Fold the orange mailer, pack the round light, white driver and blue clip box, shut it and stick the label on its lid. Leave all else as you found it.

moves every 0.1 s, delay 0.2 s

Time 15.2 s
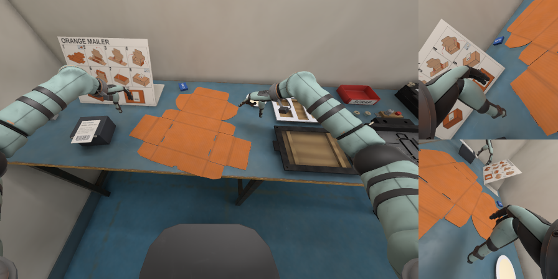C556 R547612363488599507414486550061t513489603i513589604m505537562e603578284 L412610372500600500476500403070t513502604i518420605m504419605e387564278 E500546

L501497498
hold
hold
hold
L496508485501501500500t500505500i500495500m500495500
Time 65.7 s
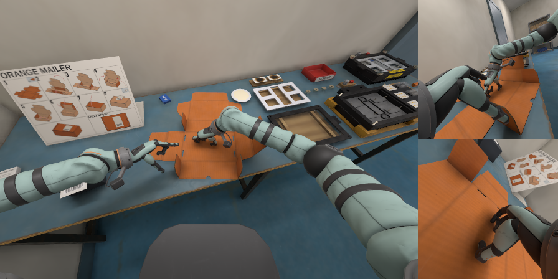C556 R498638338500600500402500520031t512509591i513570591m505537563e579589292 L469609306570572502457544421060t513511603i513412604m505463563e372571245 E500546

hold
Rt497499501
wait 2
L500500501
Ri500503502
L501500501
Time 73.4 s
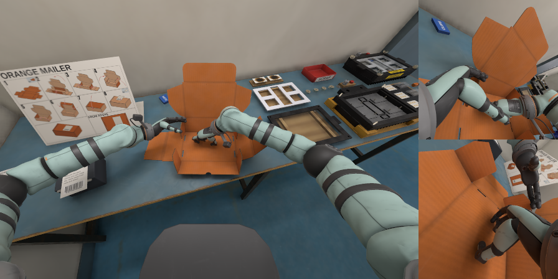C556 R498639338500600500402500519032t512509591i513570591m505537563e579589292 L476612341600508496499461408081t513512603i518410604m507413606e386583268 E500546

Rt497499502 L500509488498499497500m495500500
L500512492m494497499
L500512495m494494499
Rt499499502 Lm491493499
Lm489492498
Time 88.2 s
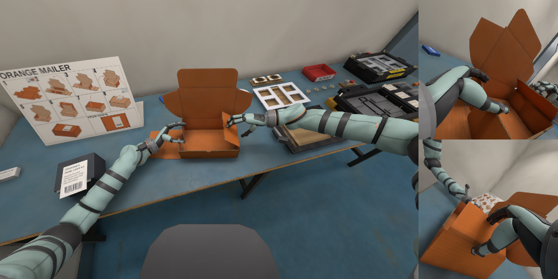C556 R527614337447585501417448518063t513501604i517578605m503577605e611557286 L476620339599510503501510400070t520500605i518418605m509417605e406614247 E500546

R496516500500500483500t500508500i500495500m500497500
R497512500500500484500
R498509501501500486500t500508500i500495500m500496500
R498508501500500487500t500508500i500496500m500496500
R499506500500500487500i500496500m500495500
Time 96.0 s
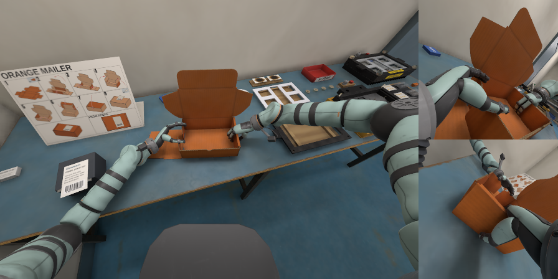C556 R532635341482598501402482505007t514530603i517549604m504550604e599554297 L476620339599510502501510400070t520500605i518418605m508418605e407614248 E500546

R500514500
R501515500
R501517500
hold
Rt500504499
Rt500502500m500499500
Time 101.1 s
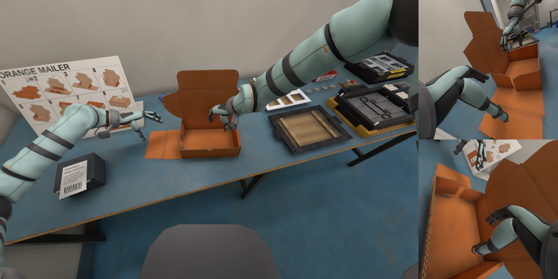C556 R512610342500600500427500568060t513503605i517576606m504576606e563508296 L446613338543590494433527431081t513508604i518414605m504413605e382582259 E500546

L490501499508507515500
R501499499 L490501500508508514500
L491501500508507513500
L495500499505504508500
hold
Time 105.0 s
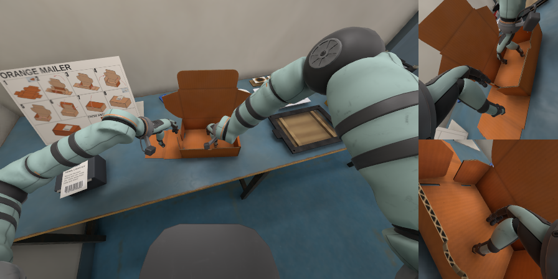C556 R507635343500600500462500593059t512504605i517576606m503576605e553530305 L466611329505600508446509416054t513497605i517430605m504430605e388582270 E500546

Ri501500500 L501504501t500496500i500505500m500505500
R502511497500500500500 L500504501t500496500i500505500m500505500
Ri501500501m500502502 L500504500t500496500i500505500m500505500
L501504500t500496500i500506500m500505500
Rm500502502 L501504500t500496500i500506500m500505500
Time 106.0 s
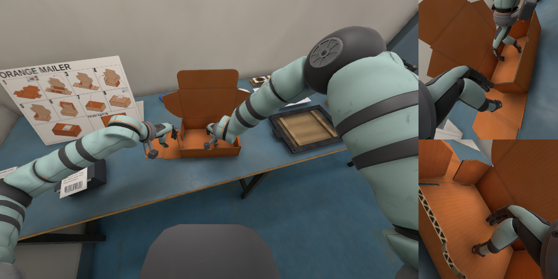C556 R507635342500600501462499593059t512503604i518575605m504575605e553530305 L466617329505600507446509416027t513485605i517446606m504445605e389585268 E500546

L501504501t500494500i500506500m500505500
Rt502499501 L501504501t500494500i500506500m500505500
Rm500504502 L501504501t500494500i500507500m500505500
L501504500t500494500m500505500
L501504500t500494499m500505499
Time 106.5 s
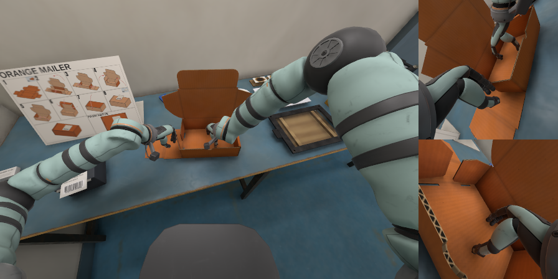C556 R507635343500600501462499593059t512503604i518575606m504575605e553530305 L466620329505600507446509416011t513477605i517454606m504453606e389587267 E500546

L500504501t500494500m500503500
Ri499500500m500505502 L500504501t500494500
Rt502498500 L501504500t500495500
L501504500t500494500
L502504501t500495498i500501499m500502499
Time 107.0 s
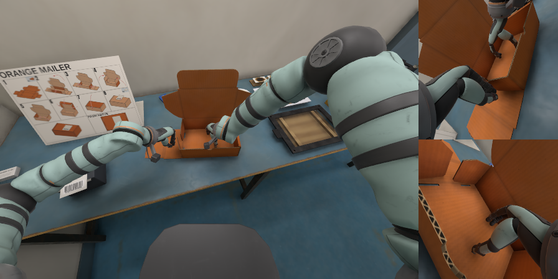C556 R507635342500600501462500593059t512503605i518576606m504575605e553530305 L466623329505600507446509416000t513469605i517459605m504458606e389588266 E500546

L505502504t500494498i500502499
L510500507t500496498i500501499m500501499
Rm499506502 L516499508t501494498i500501499
L520499508
L523499505m500501500
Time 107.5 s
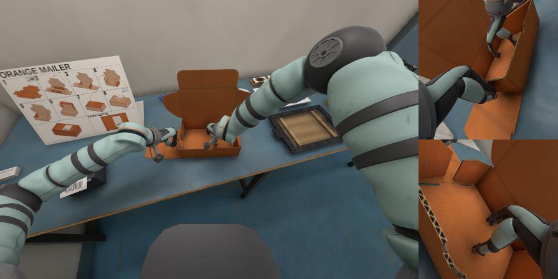C556 R507635343500600501462499593059t512503605i517576606m504575605e553530305 L469625330505600507446509416000t512468605i517460605m504459605e393590269 E500546

Rt502497499m500506501 L524499501
Rm500507501 L523499496t501495499
L522499491
L520499487
L515499487t501495498
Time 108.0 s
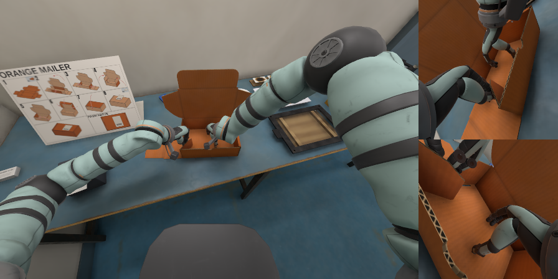C556 R507635342500600501462499593060t512503604i517576606m503575605e553530305 L481625330505600507446509416000t512468605i517460605m504460605e402595274 E500546

L501500499i500499500
Rt503498501 L487499512t501496498
Rm499507502 L478496515
Ri501500500 L474492511i501500500
Rm499508502 L473486505
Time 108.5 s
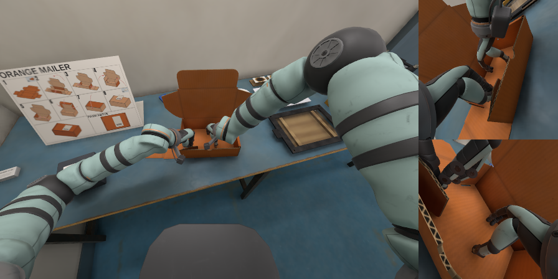C556 R506635342500600501462499593060t513503604i517576606m504575605e553530305 L481624330505600507446509416000t512468604i517460605m504459605e400593274 E500546

L476480500i501499500m499500500
Rt503497500 L482471499t500503500i501492502m499493501
L485465500500502500500t500515501i501478503m499479502
Ri499500500 L476477505500508500500t500523501i501473502m500477501
L465495509500515499500t500521500i500476500m501478499
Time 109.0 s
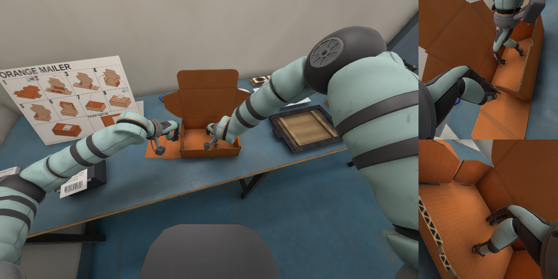C556 R507635342500600501462499593059t512504604i518576606m503575605e553530305 L469613331505600508446509417000t512469604i518459605m503456605e390582272 E500546

R501512498 L458505511501518498500i499484497e479487477
Rt503496500 L455509513502519498500t501506499i499492498e485492479
Rm500509501 L454510514502519499500e490495485
L458509512502517499500t501500500
L475505507502511499500
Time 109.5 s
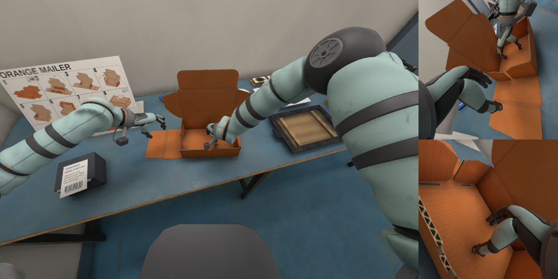C556 R507635343500600501462499593060t512503604i517576606m503575605e553530305 L448612337510599507424513437048t512491604i518430606m504431605e380575262 E500546

L493501503501504500500
Rm500510501
hold
hold
hold
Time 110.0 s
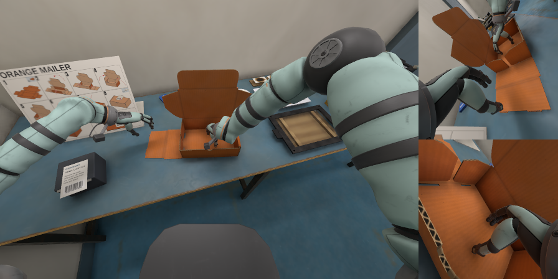C556 R507635343500600501462499593060t512503604i518576606m503575605e553530305 L438614339512599508416515447048t513491604i518430606m504431605e380575261 E500546

Rt504496500 L500500501
L500501502
Ri501499499
Rm500510501
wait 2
Ri499501501m500511502
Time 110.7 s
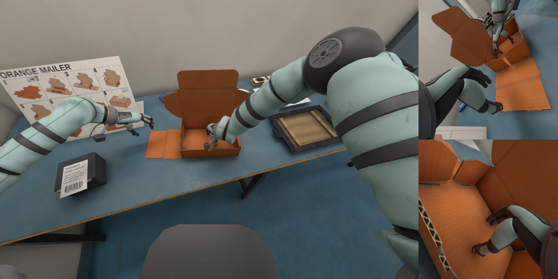C556 R507635343500600501462500593059t512503604i518575605m504575605e553530305 L438614340512599508416515447048t513491604i518430606m504431605e380576262 E500546

Rt504495501 Lt500504500i499495500m500509497
Rt504495500 Lt500511501i497488500m500522486
Rt504495500m500511501 Lt500516500i496484499m501529471
Lt500516498i496486498m501523462
hold
Rm500512501
hold
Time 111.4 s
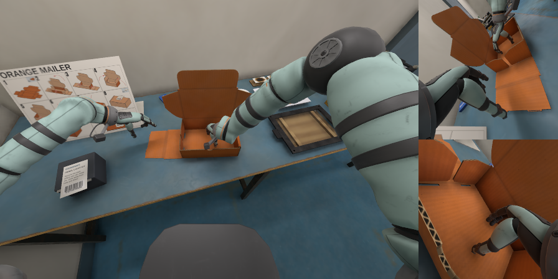C556 R507635343500600501462499593059t513504605i517576606m504575605e553530305 L438614340512599508416515447058t513507604i514413605m505462571e380576262 E500546

hold
Rt503496500m500507501 L501518501t500491500i499505501
Rt501504500i500497500m499500500 L501534501t500487497i499510499
Rt501510500i500493500m500497500 L501528501t500484490i500511495
Rt501513500i500492500m500496500 L501515500t500488488i500512488
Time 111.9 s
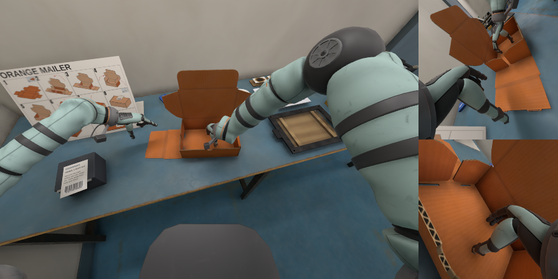C556 R507635343500600501462500593059t513504605i517576606m504575605e553530305 L438620340512599508416515447055t513506604i513414605m505463563e381580261 E500546

Rt501512500i500493500 L501507500500500501500t500492495i500508495m500500499
Rt501509500i500495500m500498500 L501505500t500490500i501512497m501500497
Rt501506500i500497500m500499500 L501504501t500499497i500501496m500500499
Rt501505500 L501504501t500497499i501503499
Rt501504500i501498500 L501505500t501490497i501510497m500500498
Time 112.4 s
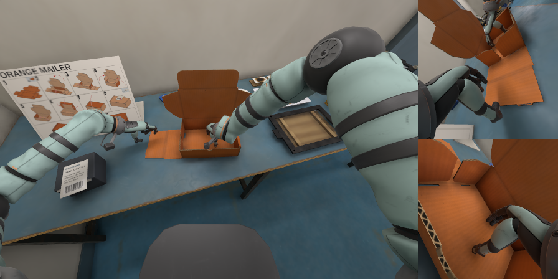C556 R507635342500600500462500593059t512503604i517575605m503575605e553530305 L438627339512599508416514447028t513488595i513433597m505463561e383583260 E500546

Rt501503501m500500501 L500505500t500503499i500498497m500500501
Ri501499501 L500504500t500498498i500501498m501500500
Rt501502501 L501504500t500504498i500498497m500500502
L501505501t499505499i499496499
Rt501501500 L501505501
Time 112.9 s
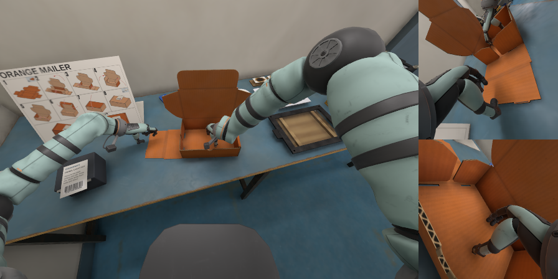C556 R507635342500600500463500593059t512503605i517575605m503575605e553530305 L438630339512599508416514447025t513486592i513434593m505463561e384584260 E500546

Rt501502500 L501505501
Rt501503500 L501504500t500501500
L501504500
Rt501502500 L500504500
L500503501
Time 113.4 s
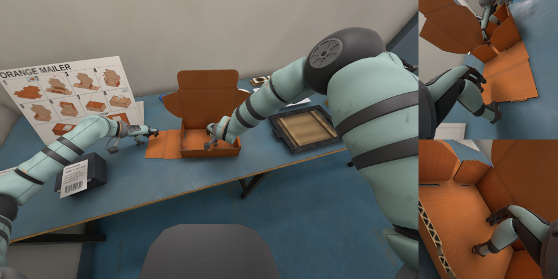C556 R507635343500600501462499593059t512503604i517575606m503575605e553530305 L438633339512599508416514447031t512491591i513431592m505463562e384586260 E500546

hold
Rt501501501
L501499500
Ri501500500 L501500500
Rt501501500 L501508501
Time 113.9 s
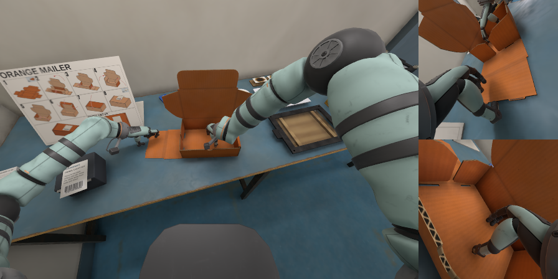C556 R506635343500600501462499593059t512503604i517575606m503575605e553530305 L438634339512599508416514447031t512491591i513431592m505463562e385586260 E500546

L502514501
L505510501
L506503501500500499500
L507501500
L507501501500500499500
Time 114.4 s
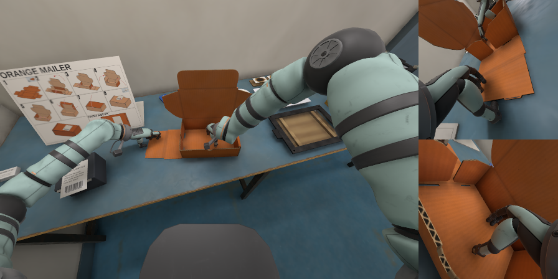C556 R507635343500600501462499593059t512503604i517575605m503575605e553530305 L440638340512599508416515447031t512491591i513431592m505463562e386589260 E500546

L504499501500500497500t501501500
L503496501500500495500
L503494501500500495500
L502492500500500495500t502499499
L502489500500500492500
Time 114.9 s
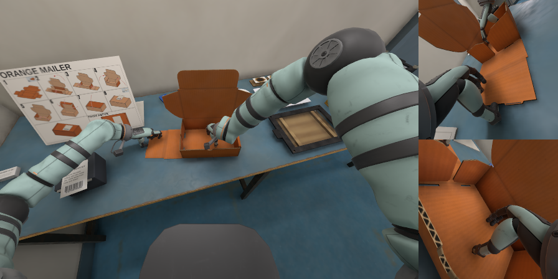C556 R507635343500600501462499593059t512503604i517574605m503575605e553530305 L441637340518598508417519447033t511493591i513431592m505463562e387589260 E500546

L503486500500500489500t503498499
L504483500501500486500t503498499
L506482501501500483500
L508481501500500482500t503498499
L510481501500499482500
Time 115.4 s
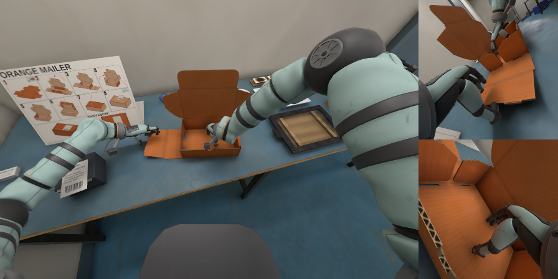C556 R507635343500600501462499593059t512503604i517575605m503575605e554530305 L442629340539592508423538448032t512491591i513431592m505463562e387592257 E500546

L512483501501499483500t503498499
L514484501501500485500
L516486501500500489500
L514490501500500494500t501501500
L498503500500500502500t500501500
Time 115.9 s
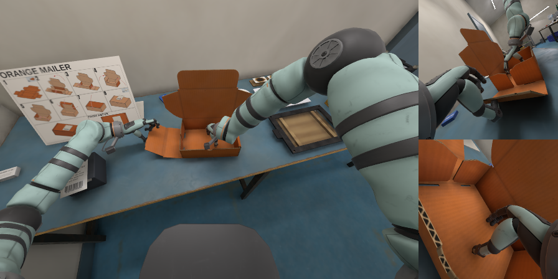C556 R507635343500600501462499593059t512503604i517575605m503575605e553530305 L449619340563577509437558448030t514489590i513431592m505463562e391597256 E500546

L482518499500500510500
L480532499499500512500t499501500
L486538500499500511500
L494525501500500507500t499501500
L499508500
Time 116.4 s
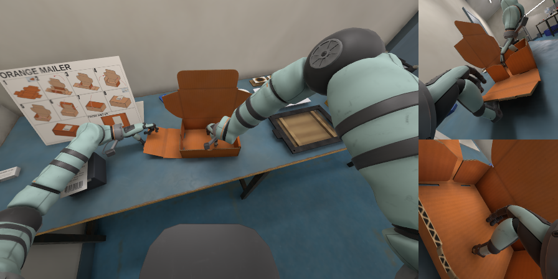C556 R507635343500600501462499593059t512503604i517575605m503575605e553530305 L442631340552585509430548448031t514490591i513431592m505463562e391598256 E500546

hold
Lt499500500
hold
hold
L507499501
L512496501
